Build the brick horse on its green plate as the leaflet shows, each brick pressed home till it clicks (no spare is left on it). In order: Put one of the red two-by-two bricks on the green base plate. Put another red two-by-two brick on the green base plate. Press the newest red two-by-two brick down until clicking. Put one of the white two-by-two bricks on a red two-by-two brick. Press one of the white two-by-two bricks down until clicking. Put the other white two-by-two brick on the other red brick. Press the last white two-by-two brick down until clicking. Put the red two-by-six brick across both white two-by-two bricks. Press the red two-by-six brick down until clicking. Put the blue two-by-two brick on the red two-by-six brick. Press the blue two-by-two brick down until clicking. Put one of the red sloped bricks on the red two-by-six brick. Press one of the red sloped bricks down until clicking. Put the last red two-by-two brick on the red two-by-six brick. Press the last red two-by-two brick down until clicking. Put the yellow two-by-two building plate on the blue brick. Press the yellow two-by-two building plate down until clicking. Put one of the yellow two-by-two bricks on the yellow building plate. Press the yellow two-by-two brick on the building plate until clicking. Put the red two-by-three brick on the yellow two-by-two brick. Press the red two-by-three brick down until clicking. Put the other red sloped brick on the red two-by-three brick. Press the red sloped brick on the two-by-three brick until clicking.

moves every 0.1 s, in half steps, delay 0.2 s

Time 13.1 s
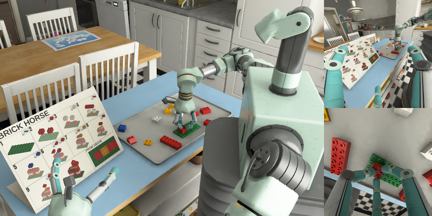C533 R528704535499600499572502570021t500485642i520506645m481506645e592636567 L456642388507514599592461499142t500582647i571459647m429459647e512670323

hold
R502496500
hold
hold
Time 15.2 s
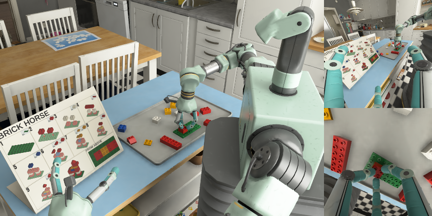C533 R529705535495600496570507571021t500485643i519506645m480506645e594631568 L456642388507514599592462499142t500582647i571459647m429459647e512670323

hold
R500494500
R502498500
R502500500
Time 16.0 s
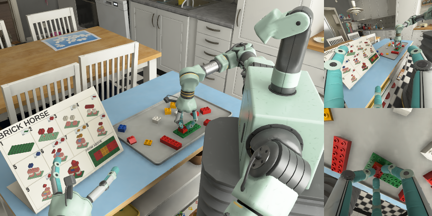C533 R529704536495600495570507571021t500485643i519506645m480506645e594631568 L456642388507514599592462499142t500582647i571459647m429459647e512670323

hold
R504500498
R504500499
hold
R502504500
R502508500
R502512500
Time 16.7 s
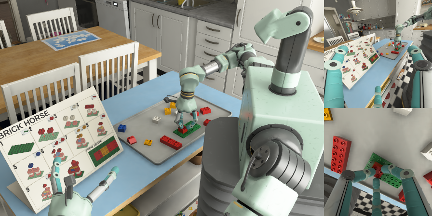C533 R529704536495600495570507571021t500485643i519506645m481506645e594631568 L456642388507514599592462499142t500582647i571459647m429459647e512670323

R502514498
hold
hold
hold
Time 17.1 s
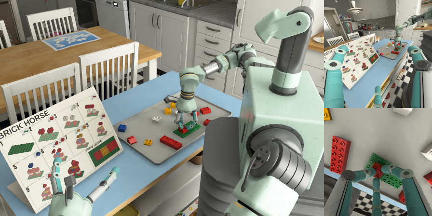C533 R529705536495600495570507571021t500485643i519506645m480506645e594632568 L457642388507514599592462499142t500582647i571459647m429459647e512670323

R502504500i488497495m512497495
R502500500t500494501i494501497m506501497
Rt500484503i506507500m494507500
R504496499t500477504i514512501m486512501
R506482501t500481503i515513502m485513502
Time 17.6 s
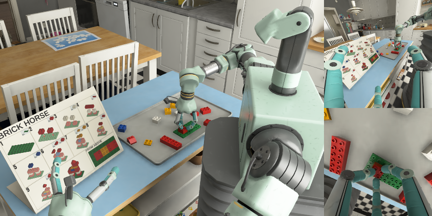C533 R529706536495600495570507571023t500483643i520507645m480506645e594632568 L456642388507514599592462499142t500582647i571459647m429459647e512670323

R513466504500502502500
R530462512502514500500i504503501m496504501
R547468522502528498500
R562480528499550496500
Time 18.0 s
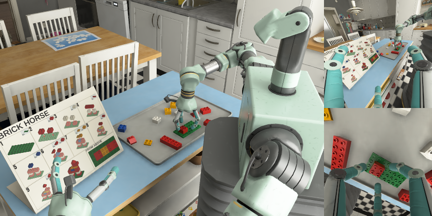C533 R530703536495600495571507570061t500461646i534520646m466519646e595630568 L456642388507514599592462499142t500582647i571459647m429459647e512670323

R567488532499570494500
R569494531499588494500
R571498531499600494500
R571500533499608494500
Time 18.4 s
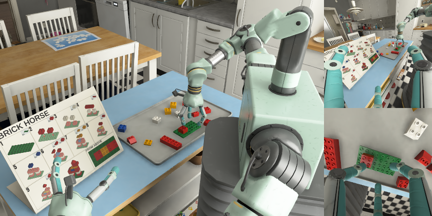C533 R539700541496600497587505549062t500461646i534519647m466520647e597611569 L457642388507514599592462499142t500582647i571459647m429459647e512670323

R573502533499610494500
R571504533499606496500
R571506533501598496500
R562508528501582496500
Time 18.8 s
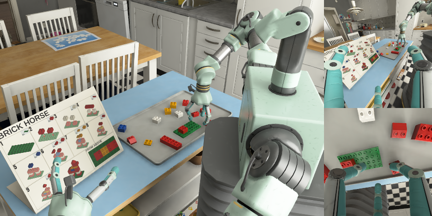C533 R549701546498600498600502495062t500461646i534519647m466520647e600597567 L456642388507514599592462499142t500582647i571459647m429459647e512670323

R551510524501564496500
R534510516502542498500
R519508510
hold
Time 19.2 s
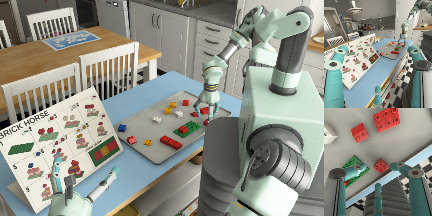C533 R558702551499600499589500454062t500461646i534519647m466520647e604591565 L457642388507514599592462499142t500582647i571459647m429459647e512670323

R504502499
hold
hold
hold
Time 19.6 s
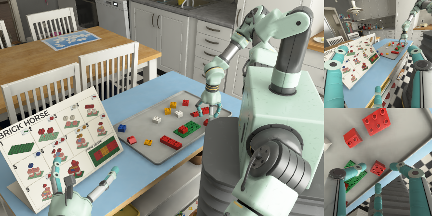C533 R560703552500600500585500448062t500461646i534519647m466520647e604591565 L456642388507514599592462499142t500582647i571459647m429459647e512670323

R502514498500506500500t500504500i496498500m504497500
R502530498500510500500t500512500i489494500m511494500
R502536498500510498500t500512500i489494500m511494500
R502530498t500512500i489494500m511493500
R502516500t500509500i492496499m508495499
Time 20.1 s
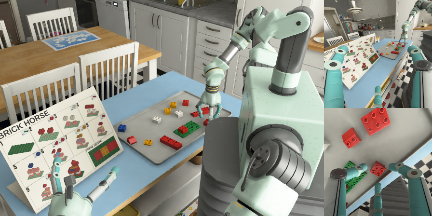C533 R560705551500600500584500446053t500466647i530517647m470517647e604593565 L456642388507514599592462499142t500582647i571459647m429459647e512670323

Rt500503499i495497498m505497498
Rt500504497i491495495m509495495
Rt500508496i486492493m514493493
Ri487493494
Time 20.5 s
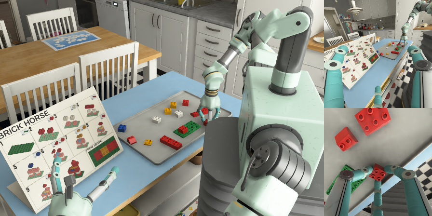C533 R560709551501600499583499444033t500477647i522512647m478512647e603597566 L456642388507514599592462499142t500582647i571459647m429459647e512670323

Ri487494495
R504494499m513495495
R502488500
R502476498500504502500
R496464497500508502500
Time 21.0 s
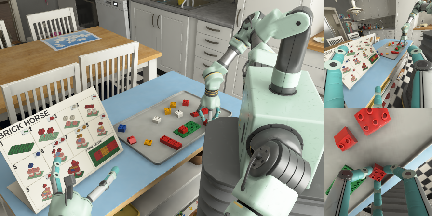C533 R560709551501600499583499444031t500477645i521511646m479511646e603597566 L456642388507514599592462499142t500582647i571459647m429459647e512670323

R479456493500512502500
R458456487500512500500
R439466484500514500500t500505498i486496494
R429480481500512500500m514495494
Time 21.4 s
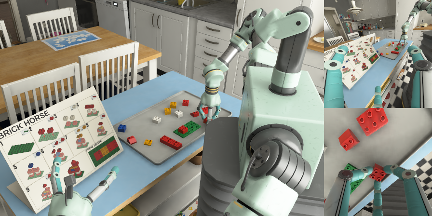C533 R559705551500600500581500441029t500479645i522510646m479511646e604594565 L456642388507514599592462499142t500582647i571459647m429459647e512670323

R423494480500514500500i485498494
R425506480500512500500m514496494
R439516484500514500500
R458522487500512500500
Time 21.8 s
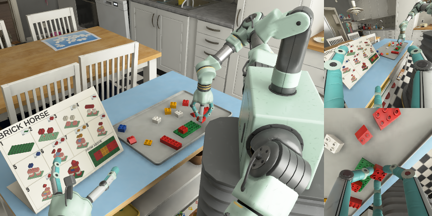C533 R549701549500600500577500436028t500480644i521509646m479510646e602600567 L456642388507514599592462499142t500582647i571459647m429459647e512670323

R477520493500510500500t500503499i485498495m515496494
R489514495502508500500
Ri485499494
Rt500502499
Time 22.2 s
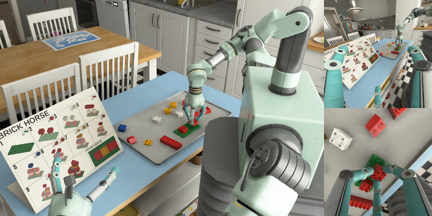C533 R540705546500600499572499431028t500481644i521510646m478510646e599612569 L456642388507514599592462499142t500582647i571459647m429459647e512670323

Ri484498494m516497494
hold
Rm515498494
hold
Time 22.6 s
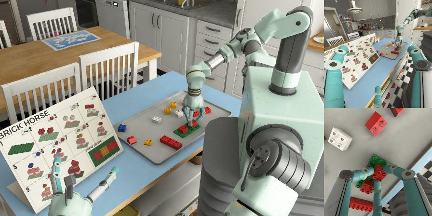C533 R540706546501600500571500429028t500481644i521511646m478510646e598615569 L456642388507514599592462499142t500582647i571459647m429459647e512670323

Ri484497493m516498494
Rt500501499
hold
Rt500501500i485498494m515498494
R502498500498498500500
R498498502491490493500t500501500i484498494m516498494
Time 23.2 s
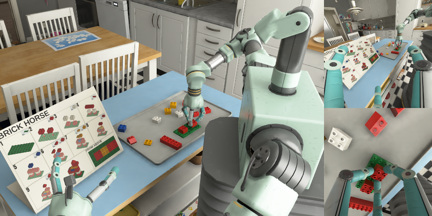C533 R540706546501600500571500429028t500481644i521511646m478510646e598614569 L456642388507514599592462499142t500582647i571459647m429459647e512670323

R496498502484482488500
R494498503484482488500m516499494
R498500500489488491500
R500502500t500500499
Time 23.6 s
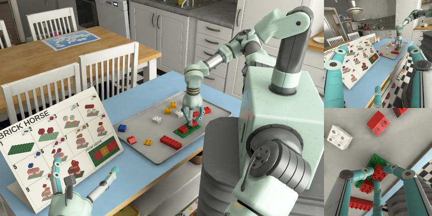C533 R539706547504600496574494433028t500481644i521511646m478511646e598616569 L456642388507514599592462499142t500582647i571459647m429459647e512670323

R502502498t500499500
R502504498i484499494
R502506498t500504499i488494495m513494495
R502508498
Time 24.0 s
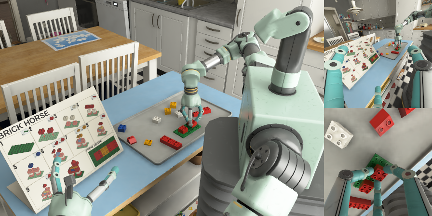C533 R539706547507599492576489436029t500480644i521511646m478511646e597619569 L456642388507514599592462499142t500582647i571459647m429459647e512670323

R502508500
R502510500i486496495
R502512500i486497495
hold
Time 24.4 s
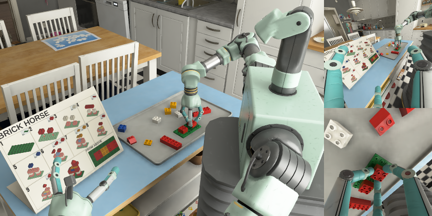C533 R539707546507599492576489436028t500481644i522509645m479511645e597620569 L457642388507514599592462499142t500582647i571459647m429459647e512670323

hold
hold
R502500500498504500500i486498495
R502492500498506498500
R504490501498508498500
